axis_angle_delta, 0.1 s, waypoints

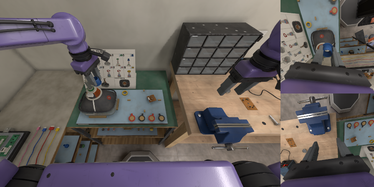R 351 -349 1098, 0 0 -100, -3 100 0, 60. L 449 202 1060, 0 0 -100, -95 31 0, 29. Base. Camera 122 -2 1402, 59 -1 -81, -1 -100 0

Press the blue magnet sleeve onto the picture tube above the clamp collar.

right position: 0.1 0.0 0.1
left position: 4.1 7.4 -0.5; rotation: 0.82 -0.09 0.57 0.5; gripper: 0.0
base: 0.1 0.0 0.0
